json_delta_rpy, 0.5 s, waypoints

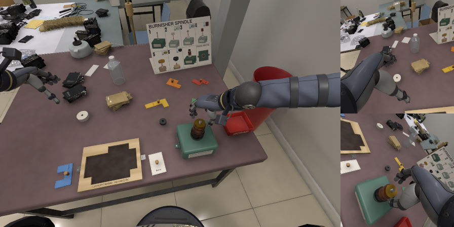R 475 -109 208, 0 0 -100, 64 77 0, 50, tips 15 14 124, 24 79 125, 6 79 126, -10 40 66, -22 39 60. L 520 420 309, 18 -38 -91, -90 -43 0, 96, tips 15 12 123, 21 -106 124, 4 -106 125, -13 -107 122, -28 -104 102. Base. Head 2 53. Camera 123 2 711, 60 2 -80, 3 -100 0

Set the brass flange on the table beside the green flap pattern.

{"right": {"position": {"x": -0.5, "y": 0.2, "z": -24.6}, "rotation": {"roll": 0.0, "pitch": 0.1, "yaw": 0.0}, "grip": 0.27, "thumb": {"thumb_x": 0.0, "thumb_y": 12.8, "thumb_z": 0.0}, "index": {"index_x": 0.0, "index_y": -12.9, "index_z": 0.0}, "middle": {"middle_x": 0.0, "middle_y": -12.9, "middle_z": 0.0}, "ring": {"ring_x": 0.0, "ring_y": 0.0, "ring_z": 0.1}, "little": {"little_x": 0.0, "little_y": 0.1, "little_z": 0.1}}, "left": {"position": {"x": 0.4, "y": 0.2, "z": -0.4}}, "head": {"pan": -0.1, "tilt": -0.1}}
